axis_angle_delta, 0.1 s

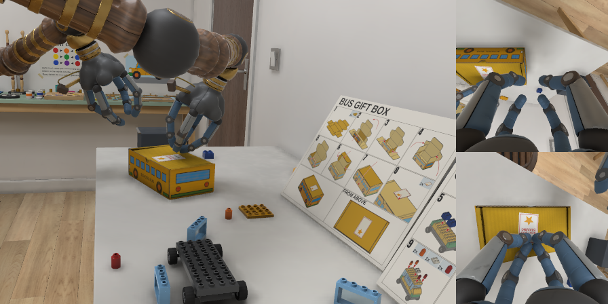R 718 12 110, -32 31 -89, 69 72 0, 10, tips 0 -15 179, 14 0 178, 1 15 179, -13 0 178. L 625 171 170, 49 1 -87, -63 69 -35, 46, tips 0 33 179, 32 0 179, 0 -32 178, -32 0 179. Base. Camera 151 -997 371, 57 79 -23, 82 -57 6

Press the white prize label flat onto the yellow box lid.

right position: -0.6 0.0 -0.1; rotation: -0.70 -0.72 0.00 13.1; gripper: 1.1; thumb: 0.0 0.0 0.0; index: 0.2 0.0 0.0; middle: 0.0 0.0 0.0; ring: -0.3 0.0 0.1
left position: 0.1 4.3 1.6; rotation: -0.01 1.00 0.00 8.6; gripper: 4.6; thumb: 0.0 0.0 0.0; index: 0.1 0.0 0.0; middle: 0.0 -0.1 0.0; ring: -0.1 0.0 0.0
base: 0.0 0.0 0.0
